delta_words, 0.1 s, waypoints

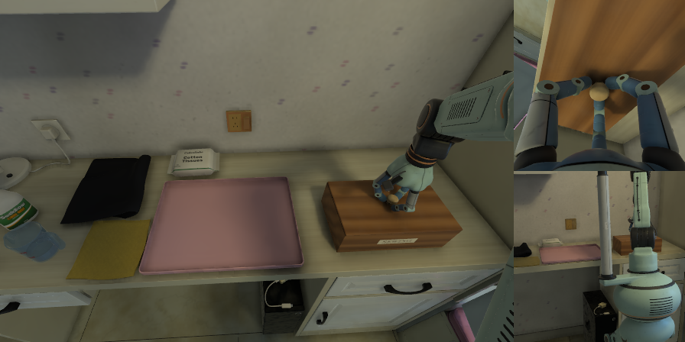R 361 509 385, -1 100 -1, -4 1 100, 24, tips 0 -22 143, 17 9 143, -17 10 143. Base. Head -3 46. Camera 617, 0 72 70, 100 0 0

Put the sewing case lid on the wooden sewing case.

R right 0 open 3t500491503i510506504m491505504 B500500500
